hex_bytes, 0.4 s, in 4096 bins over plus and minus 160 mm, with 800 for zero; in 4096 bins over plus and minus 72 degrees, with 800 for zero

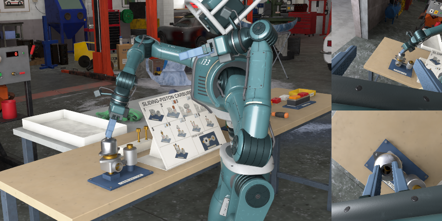R -224 473 1578, -34 94 -6, -17 0 99, 21. L 73 147 1244, -86 29 42, 46 7 89, 110. Base. Camera 659, -1 24 97, 100 2 0

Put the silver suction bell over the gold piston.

7D27EF85B7EE7FD809FF9800800800800800800000800800800
